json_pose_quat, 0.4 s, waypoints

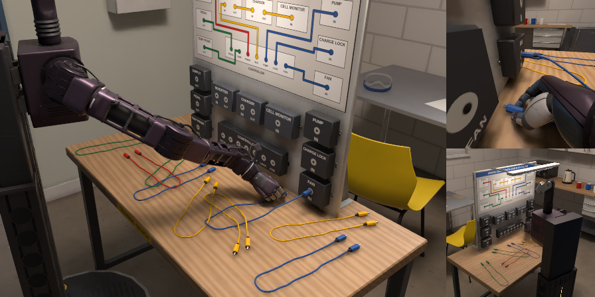R 660 -285 813, 64 9 -76, 14 -99 0, 2, tips 12 28 104, 14 49 105, 6 37 56, -8 34 50, -18 33 45. Base. Camera 47 -1300 1568, 34 83 -45, 93 -38 0
{"arm": {"position": [0.660, -0.285, 0.813], "rotation": [0.026, -0.937, -0.067, -0.342], "gripper": 0.002, "thumb": [0.012, 0.028, 0.104], "index": [0.014, 0.049, 0.105], "middle": [0.006, 0.037, 0.056], "ring": [-0.008, 0.034, 0.050], "little": [-0.018, 0.033, 0.045]}, "base": [0.000, 0.000, 0.000]}

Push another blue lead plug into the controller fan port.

{"arm": {"position": [0.608, -0.299, 0.825], "gripper": 0.000, "thumb": [0.016, 0.049, 0.095], "index": [0.017, 0.029, 0.095], "middle": [0.006, 0.037, 0.053], "ring": [-0.008, 0.035, 0.048], "little": [-0.018, 0.035, 0.043]}}
